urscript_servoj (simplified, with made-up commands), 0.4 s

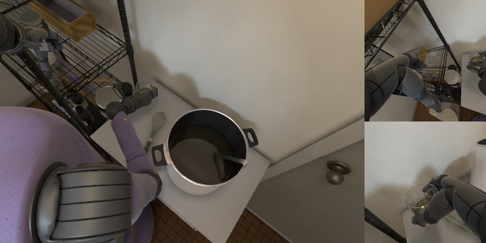R joints 7 12 -23 92 -44 -70 140, 512 -301 184, 80 1 -60, 1 -100 0, 60, tips 17 3 106, 26 78 107, 7 78 107. L joints 109 0 -94 100 72 -89 100, 407 -79 484, 0 0 -100, -100 0 0, 83, tips 17 11 104, 26 -92 107, 7 -92 107. Torso joints 632. Camera -13 -354 916, 44 -12 -89, -9 -99 9
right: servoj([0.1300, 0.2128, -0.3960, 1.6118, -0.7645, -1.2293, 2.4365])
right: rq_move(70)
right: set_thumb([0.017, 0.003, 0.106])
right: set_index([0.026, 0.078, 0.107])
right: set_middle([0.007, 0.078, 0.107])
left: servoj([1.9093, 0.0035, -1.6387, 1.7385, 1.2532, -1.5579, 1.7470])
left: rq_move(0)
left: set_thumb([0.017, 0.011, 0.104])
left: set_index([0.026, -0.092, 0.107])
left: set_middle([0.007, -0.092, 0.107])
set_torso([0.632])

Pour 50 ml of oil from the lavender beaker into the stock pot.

right: servoj([0.1258, 0.2328, -0.3241, 1.8884, -0.7660, -1.5700, 2.3238])
right: rq_move(116)
right: set_thumb([0.018, 0.026, 0.105])
right: set_index([0.026, 0.061, 0.105])
right: set_middle([0.007, 0.069, 0.107])
